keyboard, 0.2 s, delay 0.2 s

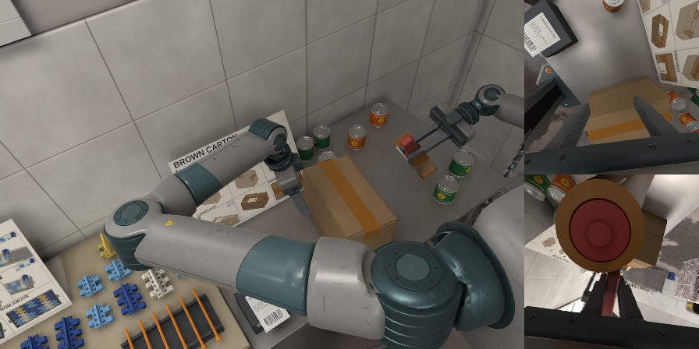R 339 805 739, -87 35 -36, 44 21 -87, 22. L 20 815 608, 26 97 6, -22 0 98, 90. Base. Camera 1077, -8 76 65, 99 10 0

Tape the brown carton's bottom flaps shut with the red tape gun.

R> d8 f53 w31 i5 q2 l12 x22
